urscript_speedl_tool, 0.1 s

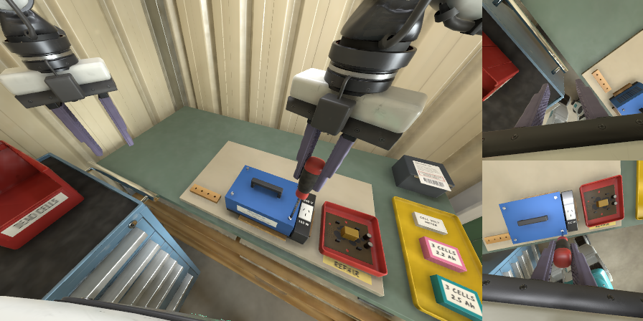R 126 231 187, 0 100 -1, 70 -1 -71, 29. L -301 241 294, 0 100 0, 82 0 57, 53. Base. Head 8 45. Camera 497, 0 71 71, 100 0 0

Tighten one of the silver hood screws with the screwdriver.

speedl(in_tool([0.001, 0.005, 0.009, -0.04, 0.03, -1.84]), a=5) # right
rq_move(255) # right
speedl(in_tool([0.000, 0.000, 0.000, 0.00, 0.00, 0.00]), a=5) # left
rq_move(148) # left
set_base([0.000, 0.000, 0.00])
set_head([0.00, 0.00])
